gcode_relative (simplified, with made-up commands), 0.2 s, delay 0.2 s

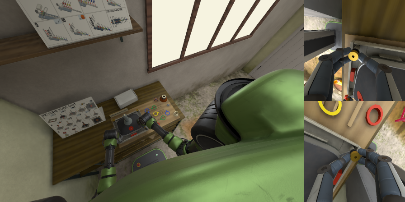R 382 -99 883, -17 -13 -98, -78 -59 22, 15, tips 0 -17 146, 12 17 147, -12 14 146. L 378 148 883, -22 -1 -97, 97 3 -22, 15, tips 0 17 146, 12 -15 148, -12 -14 147. Base. Camera 93 -29 1820, 47 -23 -85, -43 -90 0

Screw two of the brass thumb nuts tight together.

T1 G91 G1 X0.0 Y0.0 Z0.0 A0.0 B0.0 C0.0 S22.4
T1 M100 (thumb) 0.0 -2.7 0.1
T1 M100 (index) 0.0 4.1 0.2
T1 M100 (middle) 0.0 4.0 0.2
T2 G91 G1 X0.0 Y-0.3 Z-0.3 A0.0 B0.0 C0.0 S22.4
T2 M100 (thumb) 0.0 2.6 0.1
T2 M100 (index) 0.0 -4.3 0.3
T2 M100 (middle) 0.0 -3.6 0.2
